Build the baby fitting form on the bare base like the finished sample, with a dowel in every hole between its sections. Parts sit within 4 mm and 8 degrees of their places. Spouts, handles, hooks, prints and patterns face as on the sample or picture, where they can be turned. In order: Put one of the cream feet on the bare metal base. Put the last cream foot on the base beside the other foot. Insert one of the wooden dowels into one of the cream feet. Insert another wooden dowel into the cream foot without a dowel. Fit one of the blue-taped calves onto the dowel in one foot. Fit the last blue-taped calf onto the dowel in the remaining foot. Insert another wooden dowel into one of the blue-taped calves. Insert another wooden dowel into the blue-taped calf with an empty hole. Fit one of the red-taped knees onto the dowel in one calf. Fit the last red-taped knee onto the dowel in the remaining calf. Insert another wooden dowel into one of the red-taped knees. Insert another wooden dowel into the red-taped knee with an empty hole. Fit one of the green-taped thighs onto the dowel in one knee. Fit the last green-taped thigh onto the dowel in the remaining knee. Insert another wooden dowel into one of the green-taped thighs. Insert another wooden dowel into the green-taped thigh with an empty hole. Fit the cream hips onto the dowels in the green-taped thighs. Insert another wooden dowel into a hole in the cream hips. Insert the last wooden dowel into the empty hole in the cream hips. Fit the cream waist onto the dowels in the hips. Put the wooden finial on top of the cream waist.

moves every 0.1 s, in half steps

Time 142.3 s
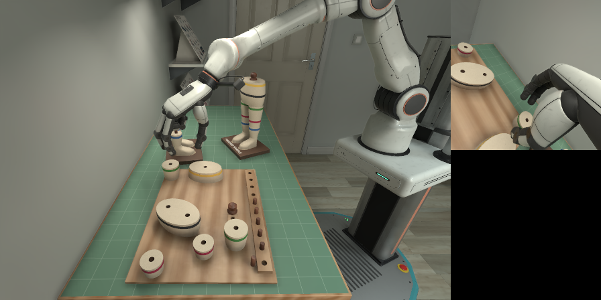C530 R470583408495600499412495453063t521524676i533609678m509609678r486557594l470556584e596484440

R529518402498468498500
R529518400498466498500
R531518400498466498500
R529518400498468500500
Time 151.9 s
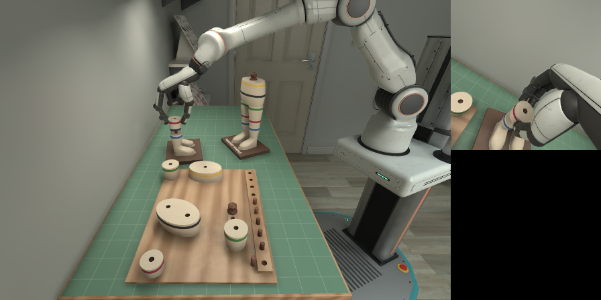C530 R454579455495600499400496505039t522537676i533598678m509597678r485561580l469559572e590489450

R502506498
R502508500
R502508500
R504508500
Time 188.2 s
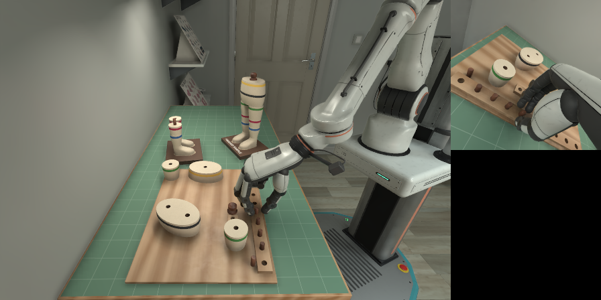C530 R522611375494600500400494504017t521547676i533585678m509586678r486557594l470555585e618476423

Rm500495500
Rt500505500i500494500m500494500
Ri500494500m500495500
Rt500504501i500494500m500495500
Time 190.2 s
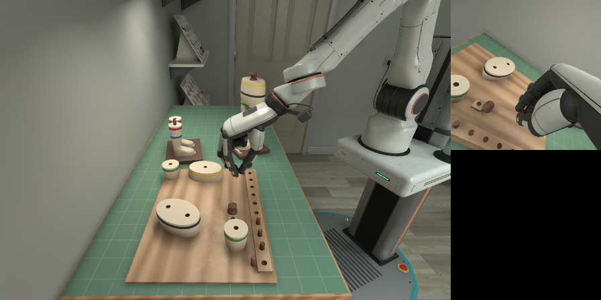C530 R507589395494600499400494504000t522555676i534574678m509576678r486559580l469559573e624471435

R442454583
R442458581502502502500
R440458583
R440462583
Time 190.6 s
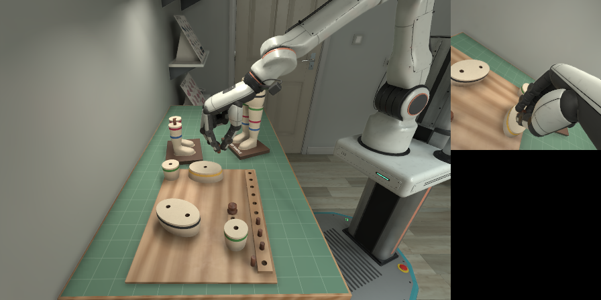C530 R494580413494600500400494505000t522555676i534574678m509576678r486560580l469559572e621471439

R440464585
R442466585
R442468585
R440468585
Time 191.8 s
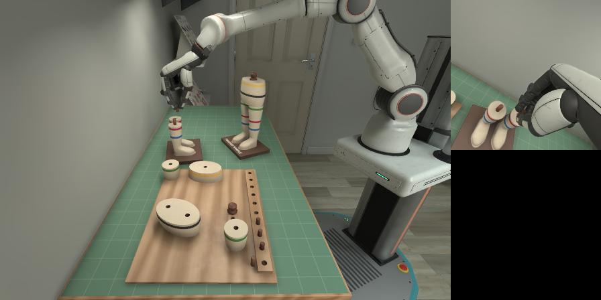C530 R454569468495600500400495505000t522555676i534574678m509576678r486560580l469559572e591489455

R481522528
R493512509
hold
hold
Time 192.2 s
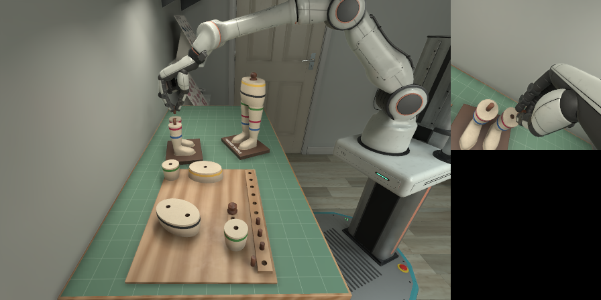C530 R451573472494600500400494505000t522555676i534574678m509576678r486560580l469559572e588491457

hold
hold
R502502496
R503506492
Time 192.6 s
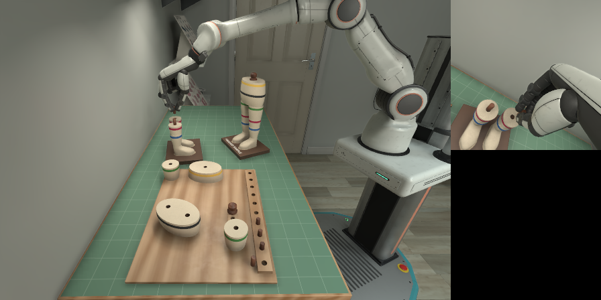C530 R451573472494600500400494505000t522555676i534574678m509576678r486560580l469559572e588491457

R505508492
R505506492
R503506494
R502508496
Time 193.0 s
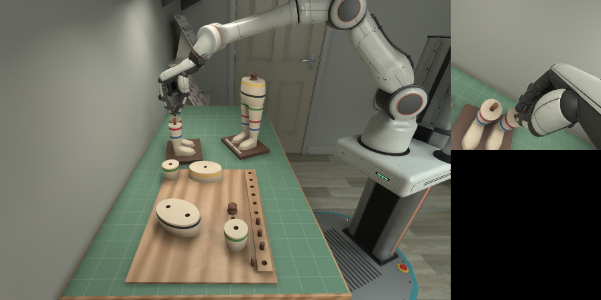C530 R451575471494600500400494505000t522555676i534574678m509576678r486560580l469559572e588491456

R502510498
R502508498
R504508498
R504508498
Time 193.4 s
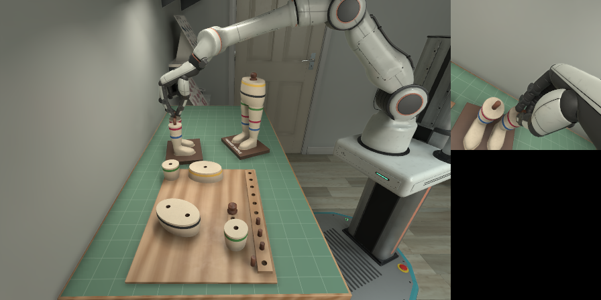C530 R451578470494600500400494505000t522555676i534574678m509576678r486560580l469559572e588492456

R504508500
hold
hold
R502498500500500500500
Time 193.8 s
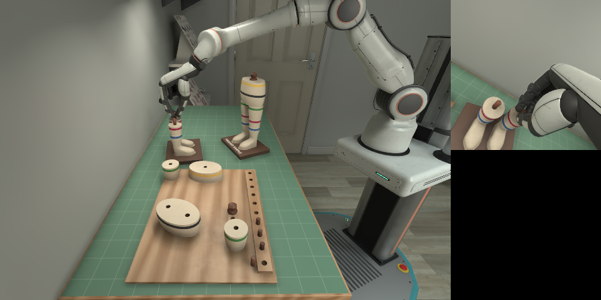C530 R451578470494600500400494505000t522556676i534574678m509576678r486560580l469559572e588492456

hold
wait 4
Rt500507498i499497499m499497498r500501500
Rt500500499i500504500m500503499r500499502l501499502
Rt499491500i500510500m500510500r500498509l501497508
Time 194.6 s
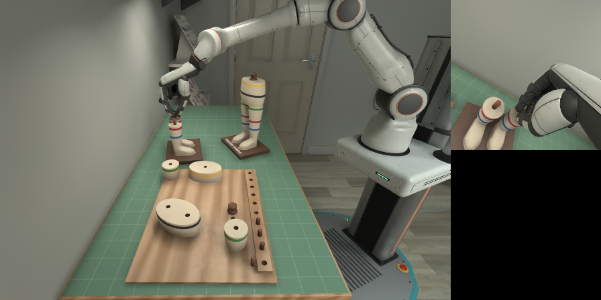C530 R451578470494600500400494505000t522556676i534575678m509577677r486560580l469559573e588492456

Rt499487501i501513501m500513501r500498507l501497511
R502496498i500513500m500512501r500499505
R502492498i500507501m500505501r500500503l501499505
R502486498i499503500m500501500r500500503
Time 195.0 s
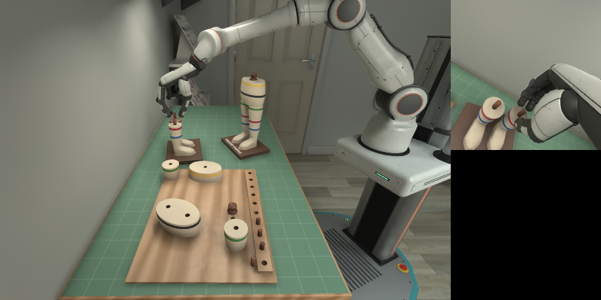C530 R451578470494600500400494505026t521543677i534590678m509591678r486558588l470556584e588492456

R504480500r500500503
R504470500r500500503
R502462500r500500503
R502466500r500499502
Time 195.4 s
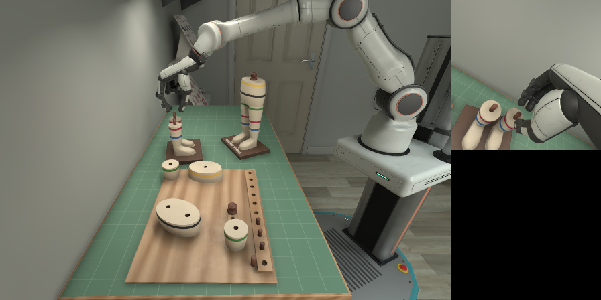C530 R451572470494600500400494505027t521543677i533590678m509590678r486558592l470555585e589490456

R502474498
R504486498
hold
hold
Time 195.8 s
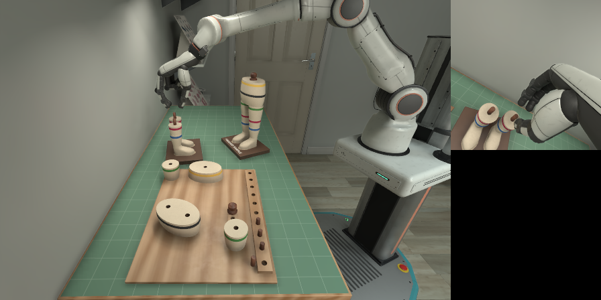C530 R451569470494600500400494505027t521542677i533590678m509590678r486557593l470555585e590490456

R501496486500502500500t500497500i500502500m500503500
R503496466500504500500t500492500i500508500m500508500
R505500440500506500500t500487500i500513500m500513500
R507506422500510500500t500484500i500517500m500516500
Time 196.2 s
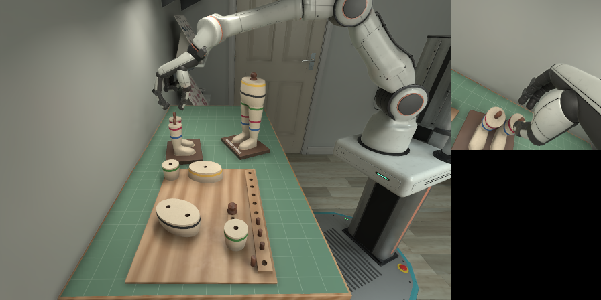C530 R452569463494600500400494508042t521535677i533598678m509598678r486557593l470555585e590489453

R506518410500512500500t500485500i500515500m500515500
R507528404500516498500
R506538406500518498500
R506546408500520500500
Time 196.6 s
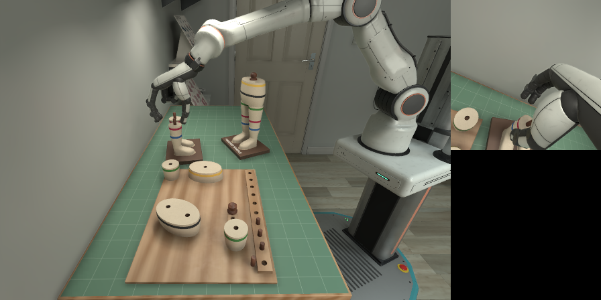C530 R452575443495600501402495520071t521521677i533612678m509613678r486557593l470555585e590489444

R506554414500520500500
R505558418500518498500
R504560428500514498500
R504558438500510500500
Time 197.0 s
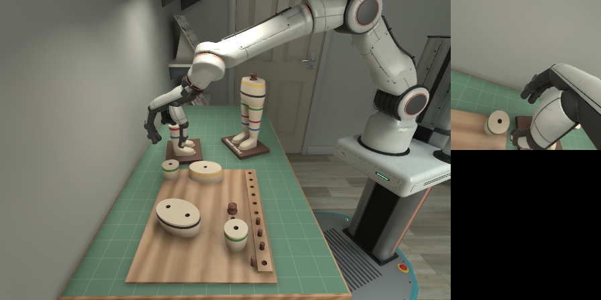C530 R453588425496600502406496533071t521520677i533613678m509613678r486557593l470555585e586494435

R504544458498506500500
R504530476
R503512490500502502500
R502504498
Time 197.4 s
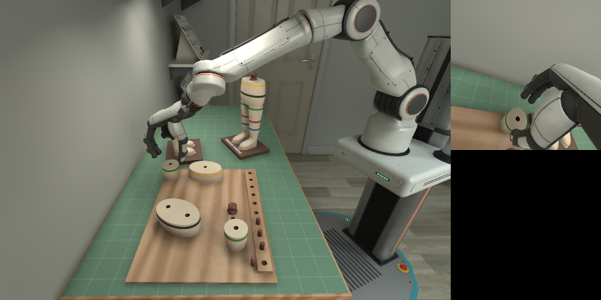C530 R453596419496600502407496536071t521520677i533613678m509613678r486557593l470555585e584497431

R502498502500500500500
R502498502
hold
R502500502
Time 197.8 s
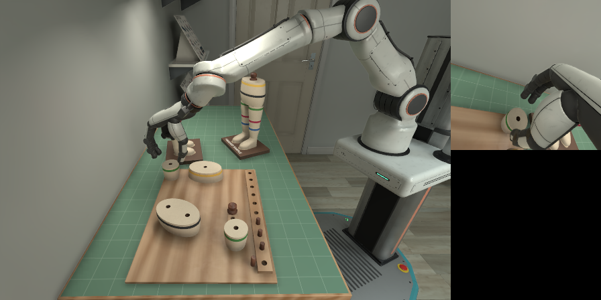C530 R453596419496600502407496536071t521520677i533613678m509613678r486557593l470555585e584497431

R504508504
R505518507
R505532507
R506540505
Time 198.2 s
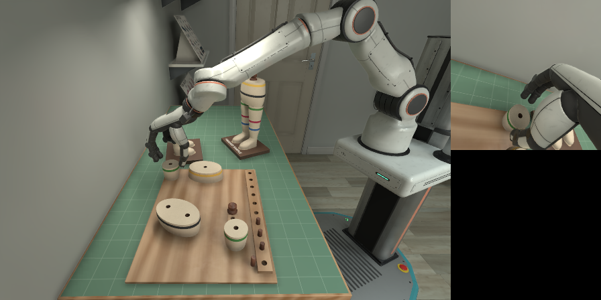C530 R454601420496600502407496536071t521520677i533613678m509613678r486557593l470555585e583498431

R504536502
R502522502
R502510500
hold
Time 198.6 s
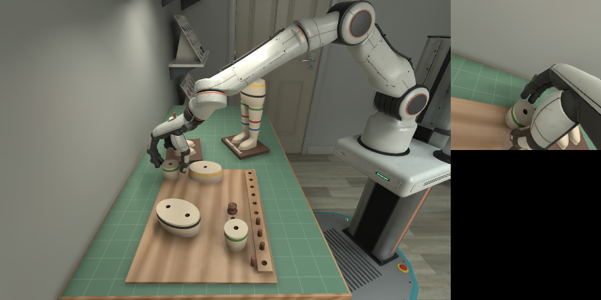C530 R454606420496600502407496536071t521520677i533613678m509613678r486557593l470555585e582500431

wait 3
R502498502
R502496502
R502496502
hold
hold
Rt500507500i500495500m500495500
